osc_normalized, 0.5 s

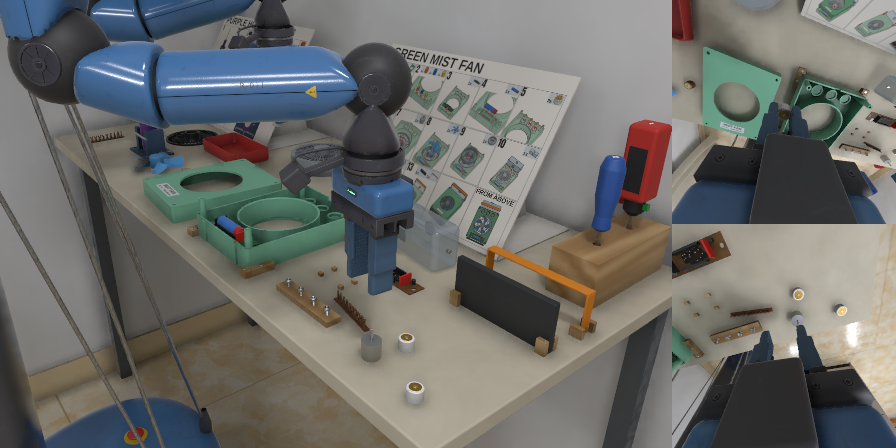R 366 -357 99, 0 0 -100, 12 -99 0, 36. L 414 116 168, 0 1 -100, 36 -93 -1, 19. Base. Camera 85 -911 451, 36 83 -42, 92 -40 0

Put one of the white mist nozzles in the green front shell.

[0.023, -0.303, -0.085, -0.002, 0.006, -0.572, 0.24, 0.144, -0.436, -0.450, -0.007, 0.004, -0.162, 0.80, 0.000, 0.000, 0.000]
